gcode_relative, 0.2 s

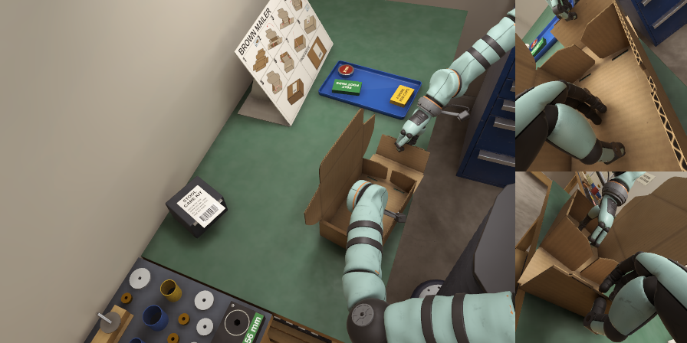R 402 -191 54, 10 26 -96, 37 89 27, 4, tips 14 29 85, 15 54 92, 5 37 62. L 410 19 19, -4 10 -99, -36 93 11, 40, tips 13 -15 105, 18 -72 106, 3 -64 105. Base. Camera 247 565 996, 41 -43 -81, -83 -54 -13

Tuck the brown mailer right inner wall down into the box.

T1 G91 G1 X0.9 Y0.5 Z-0.4 A0.0 B0.0 C0.0 S6.2
T1 M100 (index) 1.4 -3.0 0.0
T2 G91 G1 X1.1 Y0.2 Z-0.6 A0.0 B0.0 C0.0 S38.4
T2 M100 (index) -0.6 2.9 0.2
M100 (base) 0.0 0.2 0.0
